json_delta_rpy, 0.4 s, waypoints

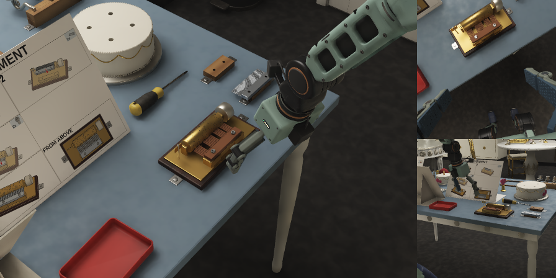R 506 -2 957, 34 0 -94, 0 -100 0, 138. Base. Camera -99 559 1859, 56 -40 -73, -57 -82 1

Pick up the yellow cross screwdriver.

{"arm": {"position": {"x": 0.8, "y": 0.3, "z": -0.7}, "rotation": {"roll": 0.0, "pitch": 0.2, "yaw": 0.0}}, "base": {"forward": 107.1, "left": 6.2, "turn_left": -0.1}}
